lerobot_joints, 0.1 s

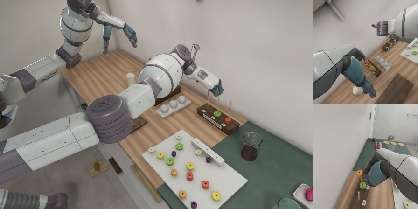R joints 127 2 -95 46 -129 88 -50, 1055 1 183, 46 11 -88, 25 -97 0, 0, tips 23 51 149, 25 66 151, 9 55 78. L joints 113 50 -38 112 68 -112 45, 687 274 399, 0 0 -100, -100 0 0, 119, tips 21 14 152, 30 -130 154, 6 -130 154. Torso joints 364. Base. Camera 584 -700 756, 19 78 -60, 94 -32 -11
{"right_j1.pos": 126.9, "right_j2.pos": 2.3, "right_j3.pos": -94.9, "right_j4.pos": 45.9, "right_j5.pos": -128.5, "right_j6.pos": 87.9, "right_j7.pos": -50.4, "right_grip.pos": 0, "right_thumb_x.pos": 22.6, "right_thumb_y.pos": 50.6, "right_thumb_z.pos": 149.5, "right_index_x.pos": 25.4, "right_index_y.pos": 65.9, "right_index_z.pos": 150.8, "right_middle_x.pos": 9.1, "right_middle_y.pos": 55.4, "right_middle_z.pos": 78.4, "left_j1.pos": 113.5, "left_j2.pos": 49.6, "left_j3.pos": -37.6, "left_j4.pos": 111.8, "left_j5.pos": 68.0, "left_j6.pos": -112.2, "left_j7.pos": 44.6, "left_grip.pos": 100, "left_thumb_x.pos": 21.5, "left_thumb_y.pos": 13.7, "left_thumb_z.pos": 151.9, "left_index_x.pos": 29.9, "left_index_y.pos": -129.6, "left_index_z.pos": 153.6, "left_middle_x.pos": 5.8, "left_middle_y.pos": -130.1, "left_middle_z.pos": 154.5, "t1.pos": 364.1, "forward.pos": 0.0, "left.pos": 0.0, "turn_left.pos": 0.0}

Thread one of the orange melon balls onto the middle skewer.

{"right_j1.pos": 126.8, "right_j2.pos": 2.2, "right_j3.pos": -95.0, "right_j4.pos": 45.9, "right_j5.pos": -128.6, "right_j6.pos": 87.9, "right_j7.pos": -50.3, "right_grip.pos": 0, "right_thumb_x.pos": 23.6, "right_thumb_y.pos": 61.6, "right_thumb_z.pos": 146.5, "right_index_x.pos": 27.4, "right_index_y.pos": 56.9, "right_index_z.pos": 147.8, "right_middle_x.pos": 9.1, "right_middle_y.pos": 54.6, "right_middle_z.pos": 79.0, "left_j1.pos": 113.5, "left_j2.pos": 49.7, "left_j3.pos": -37.6, "left_j4.pos": 111.9, "left_j5.pos": 68.0, "left_j6.pos": -112.2, "left_j7.pos": 44.7, "left_grip.pos": 100, "left_thumb_x.pos": 21.5, "left_thumb_y.pos": 13.7, "left_thumb_z.pos": 151.9, "left_index_x.pos": 29.9, "left_index_y.pos": -129.6, "left_index_z.pos": 153.6, "left_middle_x.pos": 5.8, "left_middle_y.pos": -130.1, "left_middle_z.pos": 154.5, "t1.pos": 363.9, "forward.pos": 0.1, "left.pos": 0.0, "turn_left.pos": 0.0}
